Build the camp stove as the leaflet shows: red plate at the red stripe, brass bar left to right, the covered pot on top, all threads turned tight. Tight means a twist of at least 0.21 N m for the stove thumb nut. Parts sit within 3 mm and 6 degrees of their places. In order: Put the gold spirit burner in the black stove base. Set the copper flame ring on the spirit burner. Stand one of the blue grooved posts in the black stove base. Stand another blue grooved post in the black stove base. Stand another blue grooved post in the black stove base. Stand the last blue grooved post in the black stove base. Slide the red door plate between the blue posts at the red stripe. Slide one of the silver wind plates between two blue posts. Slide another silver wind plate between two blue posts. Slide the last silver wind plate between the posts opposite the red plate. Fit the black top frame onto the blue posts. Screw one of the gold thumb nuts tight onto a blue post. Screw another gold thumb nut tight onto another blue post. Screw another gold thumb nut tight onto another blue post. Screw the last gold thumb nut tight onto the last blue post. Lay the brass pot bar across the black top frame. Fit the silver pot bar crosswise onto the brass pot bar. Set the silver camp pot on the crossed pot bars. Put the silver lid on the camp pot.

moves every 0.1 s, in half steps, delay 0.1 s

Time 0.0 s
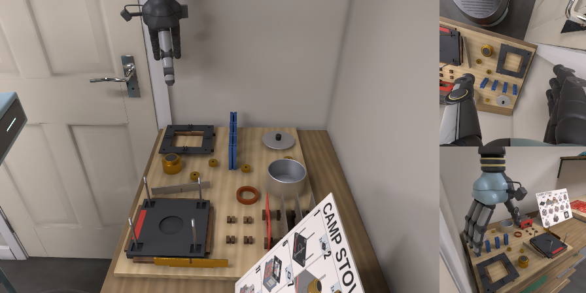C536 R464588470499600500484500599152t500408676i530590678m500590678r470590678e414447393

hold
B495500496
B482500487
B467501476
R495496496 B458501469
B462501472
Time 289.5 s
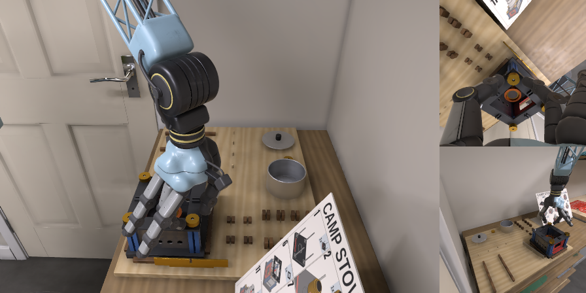C536 R485625364498600498428497431036t500470676i530625657m500530678r470622660e420481425

R499500498500402500500
R499500498500402500500e497462450
R499500498500402500500r500504496
R498500501500400500500
R500498500500400500500e499466443
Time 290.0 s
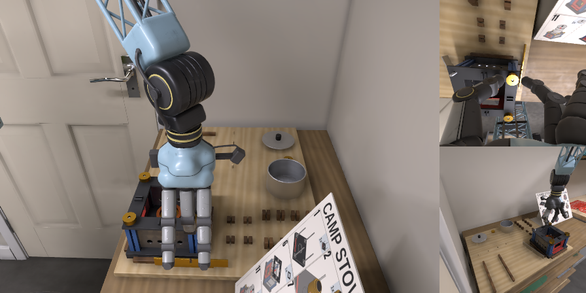C536 R485625364500600497508497400035t500470676i530625657m500528678r470622659e420471413

R500500497500400500500
R500500500499400498500
R500500500500400500500
R499498498500398500500
R500500500500396500500e503480438
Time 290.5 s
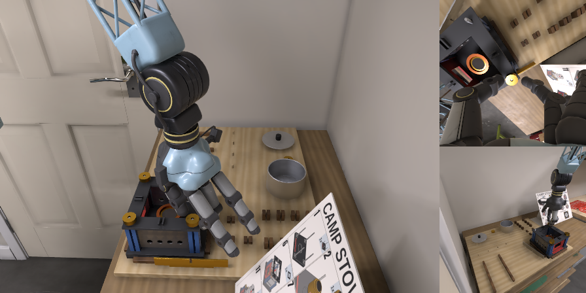C536 R485625364502600499583497444035t500470676i530625657m500528678r470622659e420463397

R499500498500396500500
R499500498500396500500
R499500498500394500500
R500500500500392500500
R500500500500390500500e506494442
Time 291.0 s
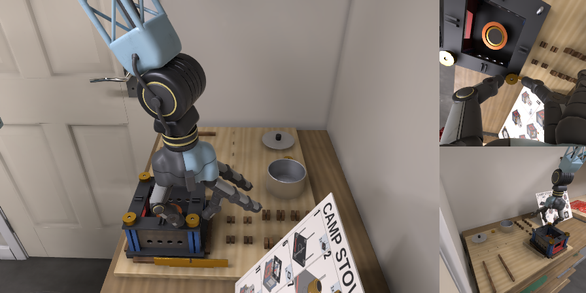C536 R485625364503600501594497535035t500470676i530625657m500528678r470622659e420459380

R500500500500390500500
R500500500500388500500
R500500500500386500500
R500500500500386500500
R500500500500386500500
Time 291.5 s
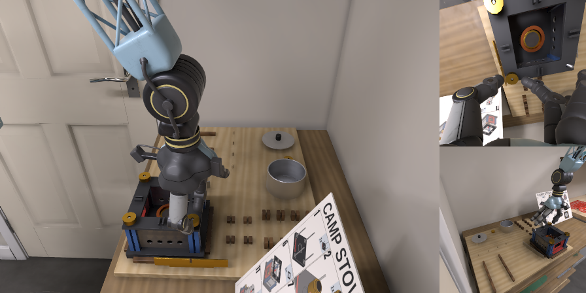C536 R485625364501600504520496598035t500470676i530625657m500528678r470622659e422458365

R500500500500386500500e508506451
R499502498500386500500
R500502500500386500500
R500502500500386500500t500503500m500496500r500503498
R500502500500386500500t500505500m500495500
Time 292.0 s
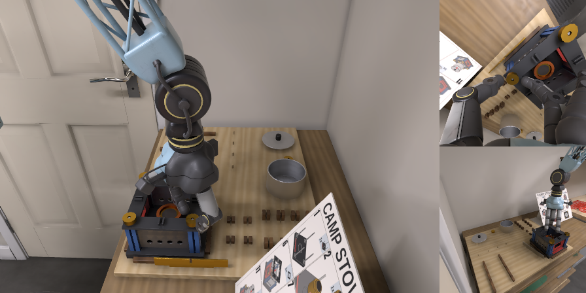C536 R485625364498600503427496568035t500470676i530625657m500528678r470622659e423459352

R498504501500412500500m500495500e507508470
R500502500500454500500t500505500m500495500
Rt500504500m500495500
Rt500504500m500500499
Rt500502499i500499501m500495498r500499501
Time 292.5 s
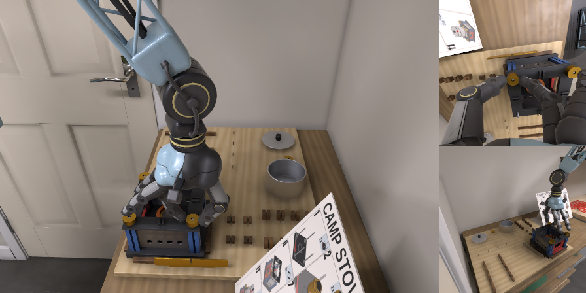C536 R485625364497600501403496523024t500476676i530625657m500523679r470624657e425460345

R498500501500528500500t500505498i500495505m500489496r500494505
R498500501500572500500t500509496i500493506m500482494r500493506
R500498500500606500500i500493506r500492506
R500498500501620502500t500510497i500492506r500492506
R500498500501622502500i500492506r500492506
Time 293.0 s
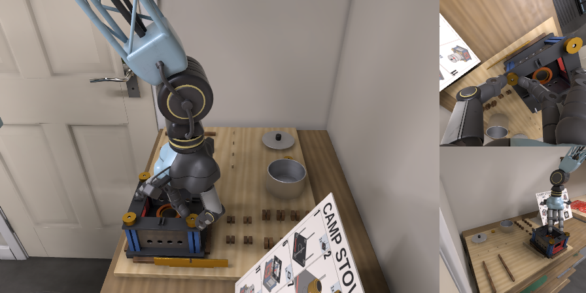C536 R485625364497600503421496562020t500477675i530618662m500520677r470618662e424459350

R500500500500620500500i500492506m500486495r500492505e494494558
R500500500500618500500i500492505r500492505
R500498500500616500500i500493505r500492505
R500500500500616500500i500495503r500492505
R500500500500614500500i500496502r500492504
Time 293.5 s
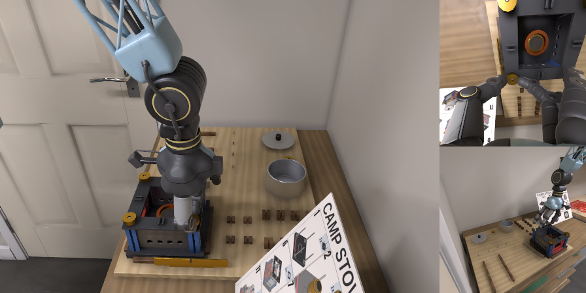C536 R485625364501600504527496596019t500477676i530607671m500519677r470604671e423458363

R500500500500614500500i500500499r500493503e494504565
R500500500500612500500i500498501r500495502
R500500503500610500500i500495502r500496502
R501500502500608500500
R501500502501608502500t500509497i500496502m500490497r500499501
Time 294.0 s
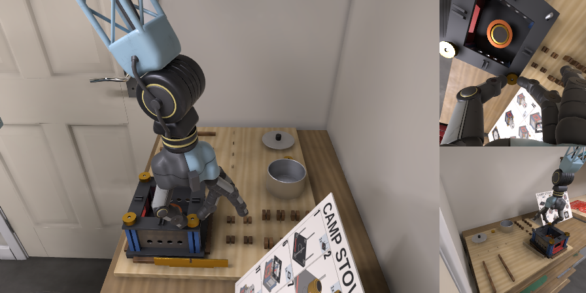C536 R485625364503600502596496529018t500477676i530600674m500518677r470595676e421458378

R501500502501608502500t500505498m500498499r500504498e497518572
R501502502500606500500i500505497m500499500r500509495
R501502502500604500500i500508495r500511494
R501502502500604500500i500509495m500498500r500510495
R502504499500604500500t500503499i500507496r500507496
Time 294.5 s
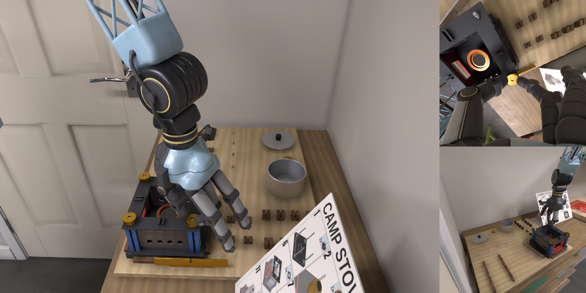C536 R485625364503600499579497439016t500478675i530604671m500518677r470604671e420462395

R502504499498602501500i500505497r500504497
R500504500500600503500m500497499r500503498e502538569
R498504501501598502500t500503500
R498504501500600500500i500502499
R497504500500578500500t500501500i500501500m500499500e503534550
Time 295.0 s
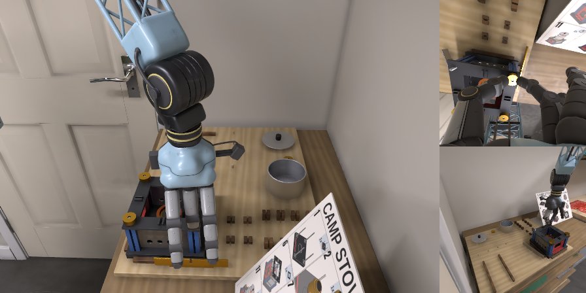C536 R485625364500600498500498400014t500480674i530610668m500518677r470611667e419470411

R497506500500540500500t500499500i500499501m500500501r500499501
Rt500498500i500498501m500501501
R496504501500498503500t500497500m500502501
R497504502500474503500t500497500r500499500
R497504502500438503500t500497500m500503501
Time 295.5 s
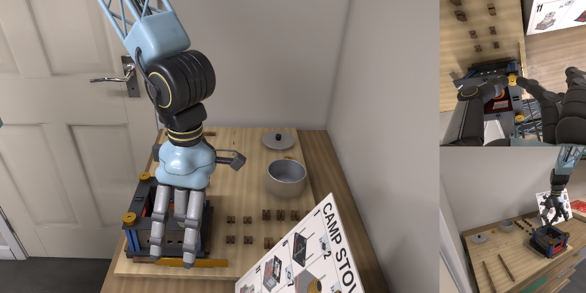C536 R485624364499600497474497403015t500479674i530609669m500517676r470610668e419474418

R496504498501408502500t500495500i500501499m500507500r500501499
R498504497500396500500t500494501i500508495m500511501r500508494
R499502498500396500500t500494501i500511492m500510501r500511492
R498500501500398500500i500510492m500505501r500510493e501472439
R500500500500400500500t500497501i500507494m500501501r500507495
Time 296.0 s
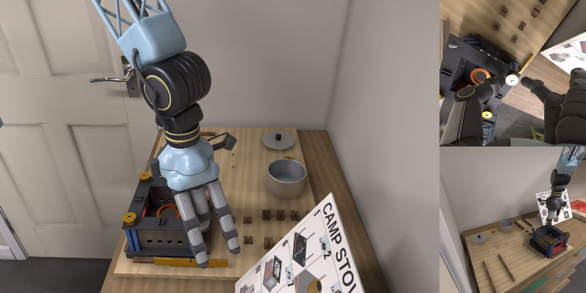C536 R485625364502600497553497415033t500472675i530618663m500528678r470618662e419466405

R499500498500400500500i500505496r500505496
R499498498500398500500m500499500
R499500498500396500500i500501499
R502500499500394500500
R500500500500394500500e505488441
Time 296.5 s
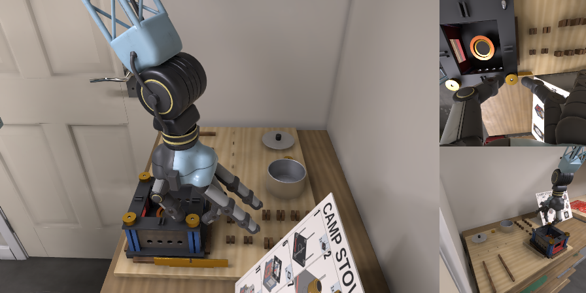C536 R485625364503600500599497490034t500470676i530624658m500528678r470624657e420460388

R502500499500394500500
R500500500500392500500
R499500498500390500500
R499500498500388500500
R500500500500386500500
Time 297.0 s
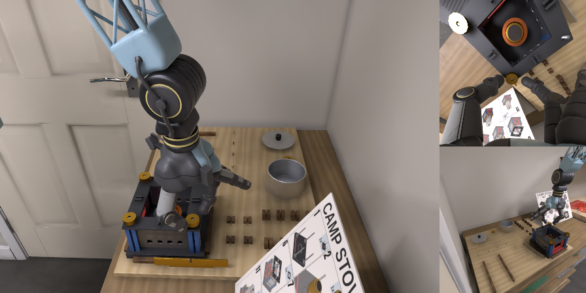C536 R485625364502600503564496577034t500470676i530624657m500528678r470624657e421458372

R500500500500386500500e507502447
R500500500500386500500
R500500500500386500500
R500500500500384500500
R500502500500382500500
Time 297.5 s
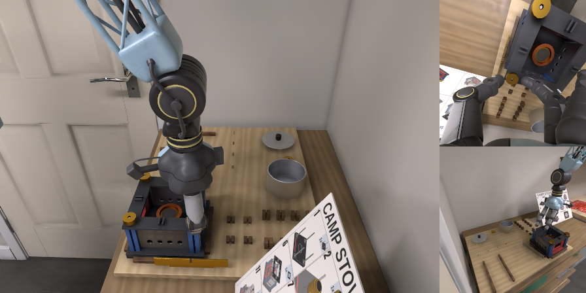C536 R485625364499600504467496594034t500470676i530624657m500528678r470624657e423458358

R500502500500382500500e506508455
R498502501500380500500
R498500501500394500500
R500500500500438500500
R500500500500480500500
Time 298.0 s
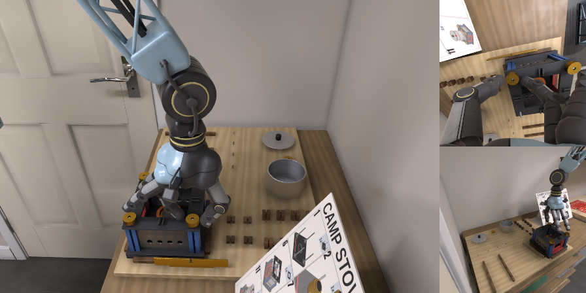C536 R485625364496600501403496523034t500470676i530624657m500528678r470624657e424460346

R498500501500498500500
hold
hold
hold
R502500499501542502500
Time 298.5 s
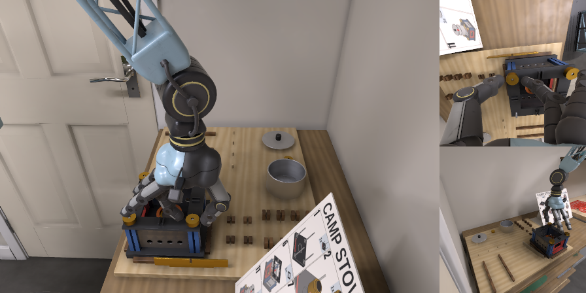C536 R485625364496600501402496520034t500470676i530624657m500528678r470624657e424460345

R499500496501574502500
R500502497501560504500
R499504498502524506500
R502506499
R502506499502500503500t500502500m500498500
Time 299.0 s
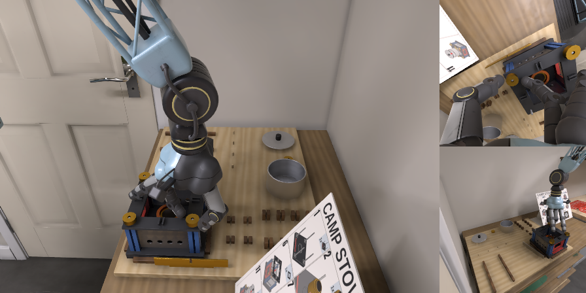C536 R485625364494600504416493554034t500470676i530624657m500528678r470624657e425460347

Rt500505500m500495500
Rm500495500
Rt500505500m500495500
Rt500505500m500495500
Rt500505500m500495500
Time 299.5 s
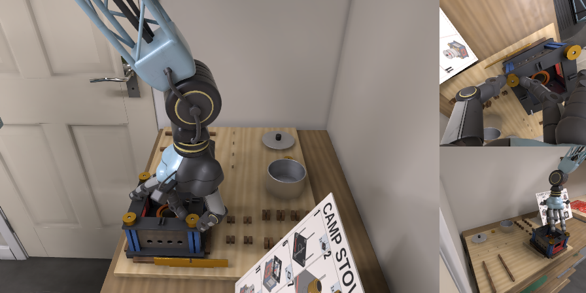C536 R485626364493600505416492554023t500476676i530624657m500522678r470624657e426461346

Rt500505499m500493498
Rt500515494i500495505m500477490r500495504
Rt500524489i500493506m500463481r500493506
R499500498500502500500t500527487i500493506m500460478r500492506
R499498498500512500500t500528487i500492506m500459478r500492506
R499498498500526500500i500492506r500492506
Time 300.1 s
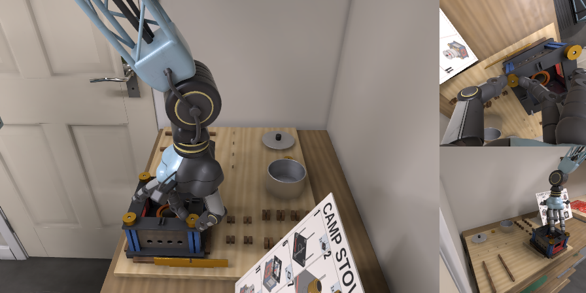C536 R485626364493600505416492554019t500478675i530618662m500520678r470618663e426461346

R500498500500534500500i500492506r500492505e498494517
R500498500500534500500i500492505r500492505
R500498500500534500500t500527488i500493505r500492505
R499498498500536500500i500495503r500492505
R500498500500536500500i500496502r500492505
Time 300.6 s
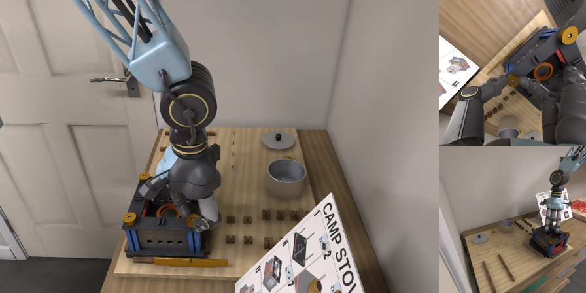C536 R485626364494600507436491576019t500478675i530606671m500520678r470605671e425460349

R500498500500534500500i500500499r500494503
R500498500500534500500i500498501
R500498500500534500500i500496502
R500498500500534500500i500494503r500498501
R500498500500534500500
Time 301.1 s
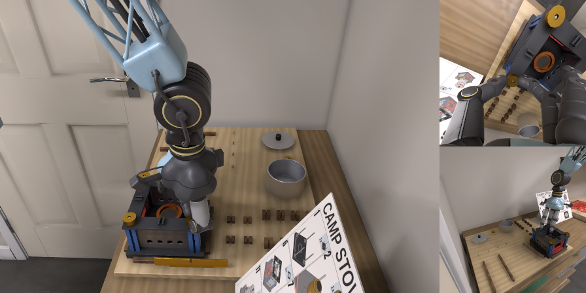C536 R485626364496600508462491592019t500478675i530601674m500520678r470597675e425460352

R499498498500534500500
R500498500500534500500i500497501r500498500
R500498500500536500500
R502498499500536500500
R502498499500536500500
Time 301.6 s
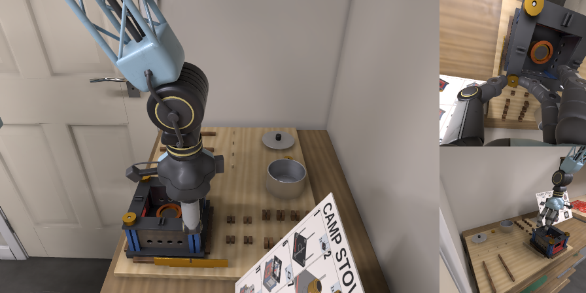C536 R485626364499600508491492599019t500478675i530596676m500521678r470594676e424459355

R502498499500534500500e494496522
R502498499500526500500
R502496499500518500500
R502498499500514500500
R502498499500512500500
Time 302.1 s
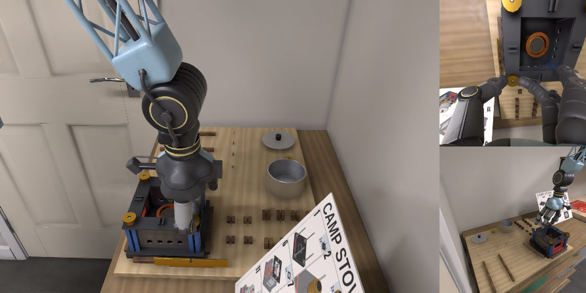C536 R485626364500600509513491599019t500478675i530595676m500521678r470594676e423458358

R502496499499512498500
R502498499500512500500
R502498499500512500500
R500498497500514500500
R500500500500498500500
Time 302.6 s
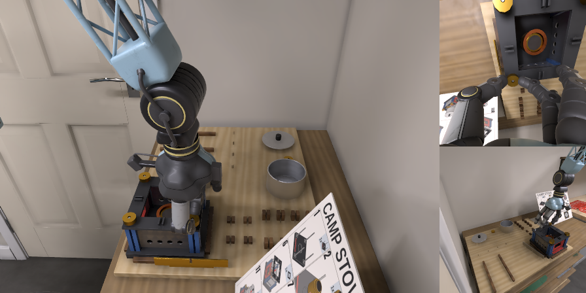C536 R485626364501600508523492597019t500478675i530595676m500521678r470594676e423458360

hold
hold
hold
hold
R500500500500512500500
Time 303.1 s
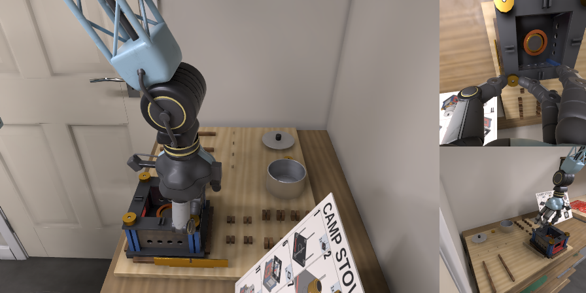C536 R485626364501600508520492598019t500478675i530595676m500521678r470594676e423458359

R500500500500524500500
R500500500500528500500
R500500500500526500500
R502500499500518500500
hold
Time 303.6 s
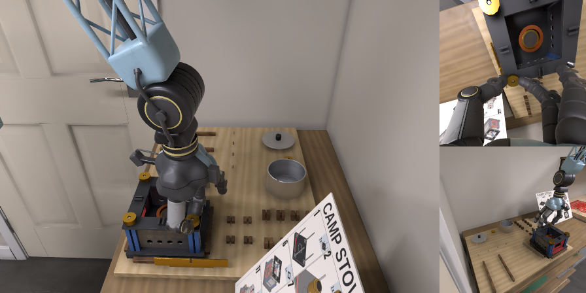C536 R484626364502600508536492593019t500478675i530595676m500521678r470594676e423458361

hold
R500500500500510500500
R500500500500516500500
hold
hold
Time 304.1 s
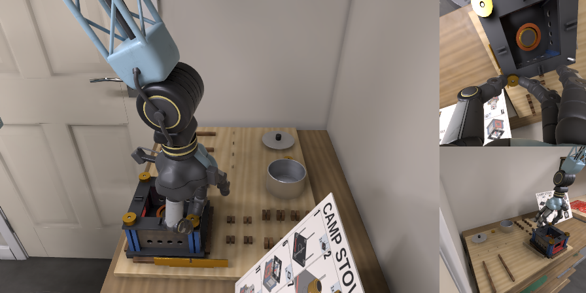C536 R484626364503600508543492590019t500478675i530595676m500521678r470594676e423458363

hold
R502500499500504500500t500514495m500478491
Rt500499500m500499500
Rm500500501
R500500500m500500499
Rt500500499m500499499
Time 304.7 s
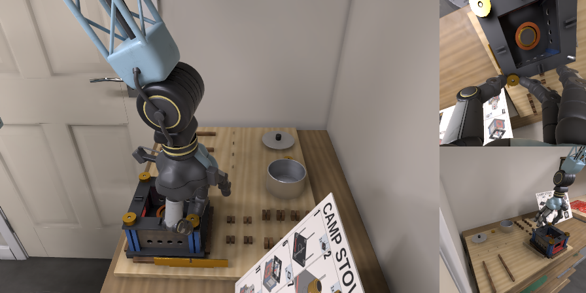C536 R485626364503600508545492589024t500476676i530595676m500523679r470594676e423458363

Rt500499500i500502499m500500499r500502499
Rt500495500i500504498m500503500r500504498
Rt500491500i500515492m500508500r500517491
Rt500491500i500520488r500520489
Rt500495500i500519488m500504500r500516490
Ri500514490r500513491
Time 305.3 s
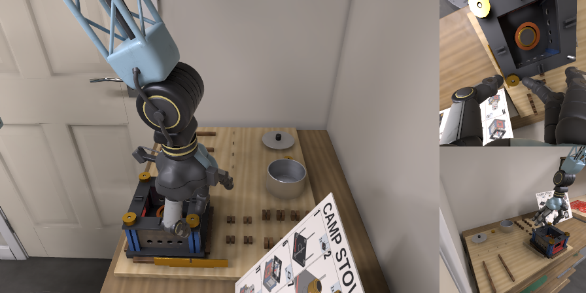C536 R485626364503600508545492589039t500468676i530612667m500531678r470612667e423458363

Ri500508493r500510492
Ri500504496r500507494
Ri500503497r500504497
hold
Rr500501499
R500494500i500505496
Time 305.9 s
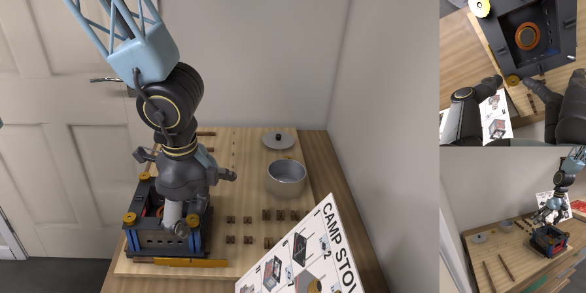C536 R485626364503600508545492589040t500467676i530621661m500531678r470625657e423458363

R500488500
R500478500i500503497
R500468500
R500468500
hold
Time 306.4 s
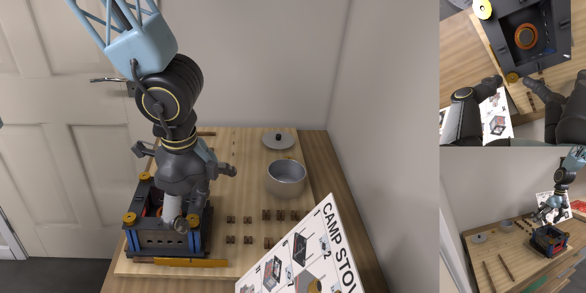C536 R485622364503600508545492589040t500467676i530624657m500531678r470624657e419456363

hold
R500502500
hold
R505492506500496500500
R516482518500488500500
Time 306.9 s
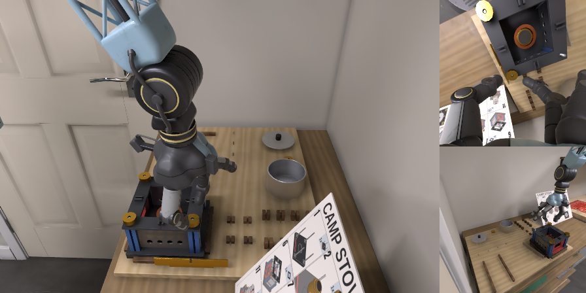C536 R485620364503600508545492589040t500467676i530625657m500531678r470625657e418455363

R533482540500476500500
R550498562499462498500
R565514576499454498500
R570518582497450500500e550542532
R567518582499450498500e548544534
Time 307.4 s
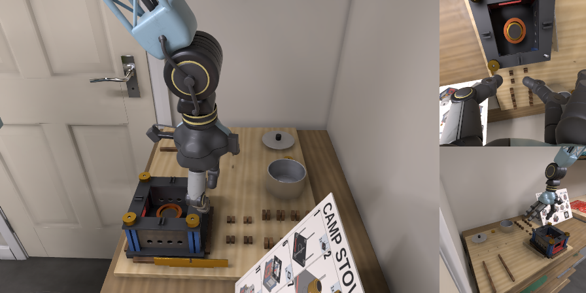C536 R494619375501600508522492597040t500467676i530625657m500531678r470624657e422458367

R567516585499450498500
R567518582499450498500
R569516581499450498500
R567518582499450498500
R567516582500450497500
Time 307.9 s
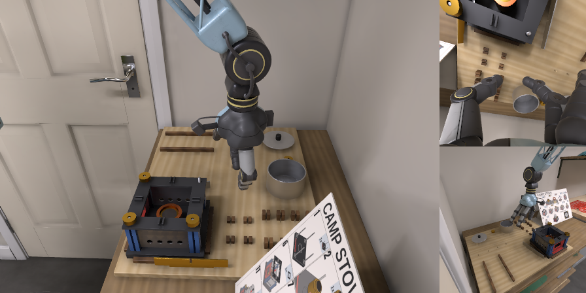C536 R512623396498600506477494597040t500467676i530625657m500531678r470625657e435470375

R567518582500452497500
R567516582499452498500
R567518582499450498500
R569518584499450498500
R567518582500450497500e540576540
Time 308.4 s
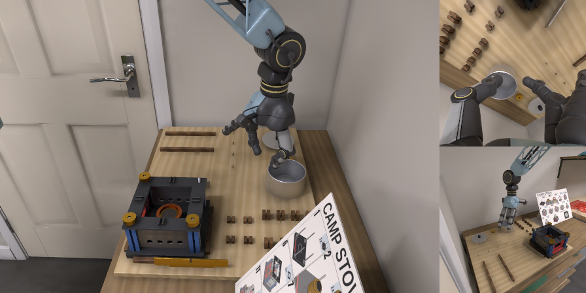C536 R530627417496600504437495578040t500467676i530625657m500531678r470625657e447486381

R567516582500450497500e537580542
R563522583500452497500
R560532575498456497500
R546542558499466498500
R525546533500482497500
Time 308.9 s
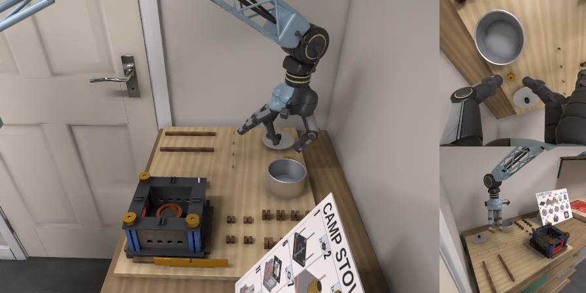C536 R547633437496600501410495544040t500467676i530625657m500531678r470625657e457509392

R510536510500494497500
R501516502
hold
R499500498502500499500
hold
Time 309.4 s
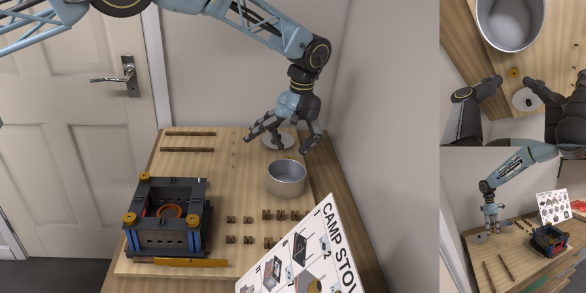C536 R550640441496600501407496536040t500467676i530625657m500531678r470625657e460519395

R499500498
hold
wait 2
R497516502
R492534503500498500500
R492546503
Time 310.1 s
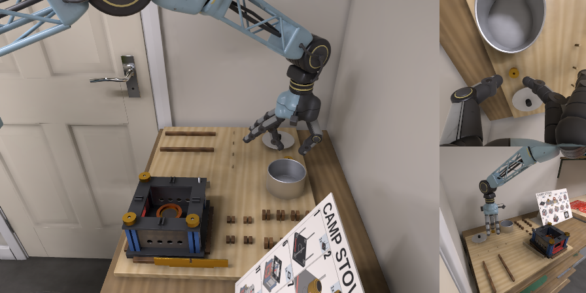C536 R550640441497600501407496536040t500467676i530625657m500531678r470625657e460519395

R497540502
R500524500
hold
hold
hold
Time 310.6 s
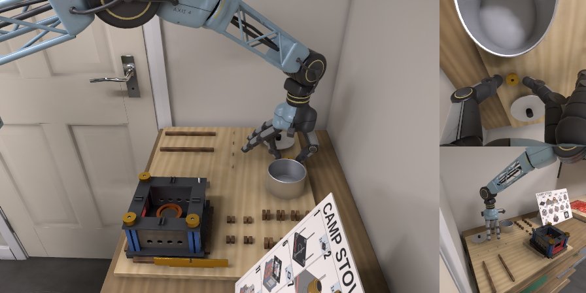C536 R549649442496600501407496535040t500467676i530625657m500531678r470625657e461523395

hold
R500502500
R500504500
R500506500
R500504500
R500504500
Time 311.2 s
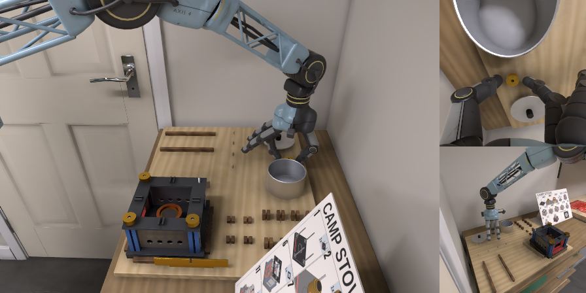C536 R549650442497600501407496535040t500467676i530625657m500531678r470625657e461524395

hold
R500504500t500499500
R500500500
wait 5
Rt500503501m500496500
Rt500506501m500493500
Rt500509500m500490500
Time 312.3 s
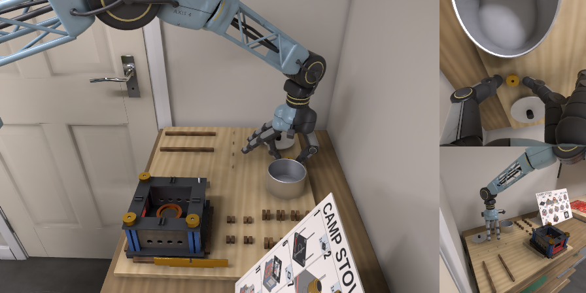C536 R549650442497600501406496535039t500467676i530625657m500530678r470625657e461524396

Rt500512500m500489500
Rt500506500m500494500
Rm500501500
Rt500504498i500498501m500493497r500499501
Rt500508497i500493506m500487495r500494505
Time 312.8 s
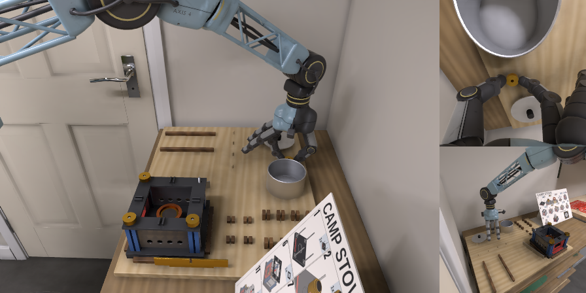C536 R549650442497600501406497535024t500475677i530625657m500522679r470625657e461524396

Rt500510496i500493506m500483494r500493506
Ri500492506r500492506
Rt500510497i500492506r500492506
Ri500492506r500492506
Ri500492505r500492505
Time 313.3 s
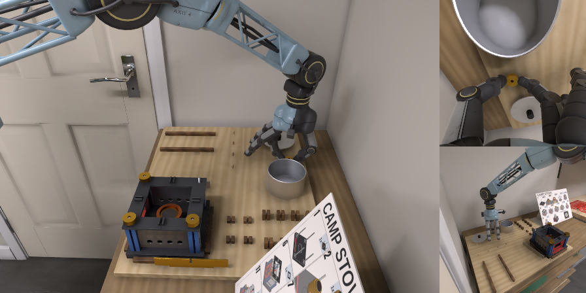C536 R549650442497600501406497535021t500476676i530615665m500520678r470615664e461524396

Ri500492505r500492505
Ri500492505r500492505
R497486500i500492505r500492505
R497460500i500491504r500492504
R494430495i500494503r500493504
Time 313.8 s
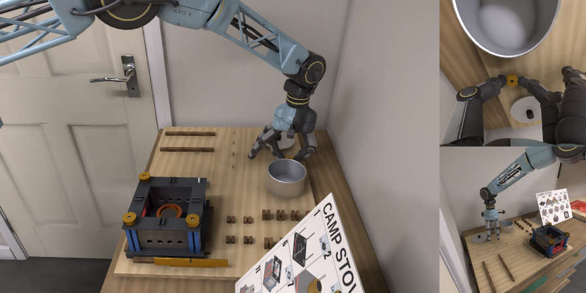C536 R549650442497600501406497535021t500476676i530604672m500520678r470604671e461523395

R485410487i500495502r500494503
R463418471
R435442451
R417466437
R410476435
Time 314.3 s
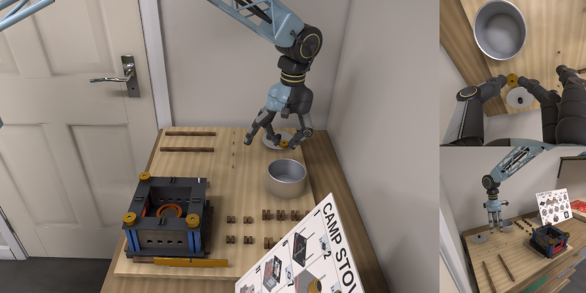C536 R541632437497600501406497535021t500476676i530595676m500520678r470595676e455503390

R410478435
R410478435
R412478434
R412478434e450430468
R412478434
